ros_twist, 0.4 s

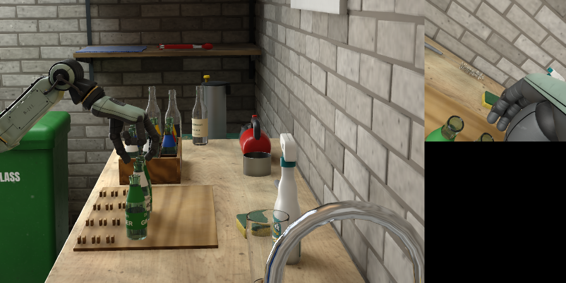R 176 -529 1079, 3 -18 -98, 17 -97 19, 38, tips 19 27 149, 30 85 150, 8 85 150, -14 49 79. Base. Camera -1303 -1178 1466, 93 29 -22, 29 -96 -1

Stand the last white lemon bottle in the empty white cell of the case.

twist: {linear: {x: 0.000, y: 0.000, z: -0.069}, angular: {x: 0.00, y: 0.00, z: 0.00}}
gripper: {position: 0.025}
thumb: {thumb_x: 0.000, thumb_y: 0.007, thumb_z: 0.000}
index: {index_x: 0.000, index_y: -0.008, index_z: 0.000}
middle: {middle_x: 0.000, middle_y: -0.012, middle_z: 0.000}
ring: {ring_x: 0.000, ring_y: 0.000, ring_z: 0.000}
cmd_vel: {linear: {x: 0.000, y: 0.000}, angular: {z: 0.000}}
